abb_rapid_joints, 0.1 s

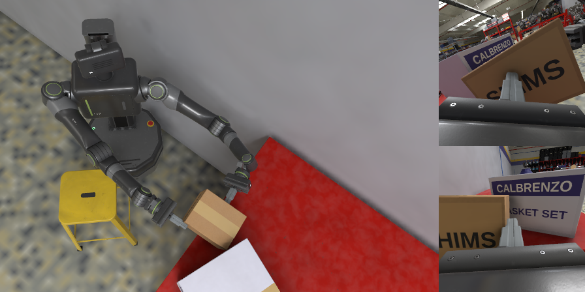R joints 89 -18 26 49 -20 -35, 768 277 1019, 66 75 0, 75 -66 0, 0. L joints 45 61 64 120 -56 98, 695 466 1021, 78 -62 3, -55 -71 -45, 0. Torso joints 471. Camera 994 182 2407, -36 19 -91, 16 98 14
T_ROB_R: MoveAbsJ [89.2,-17.8,25.7,48.8,-20.3,-34.8], vmax, fine, tool0;
T_ROB_R: g_MoveTo 0.0;
T_ROB_L: MoveAbsJ [45.4,60.6,64.1,120.4,-56.3,97.9], vmax, fine, tool0;
T_ROB_L: g_MoveTo 0.0;
Set_torso [471.0];

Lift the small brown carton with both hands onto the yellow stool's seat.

T_ROB_R: MoveAbsJ [87.6,-18.8,28.2,46.6,-21.0,-33.7], vmax, fine, tool0;
T_ROB_R: g_MoveTo 0.4;
T_ROB_L: MoveAbsJ [45.1,59.9,64.5,121.4,-56.0,96.9], vmax, fine, tool0;
T_ROB_L: g_MoveTo 0.4;
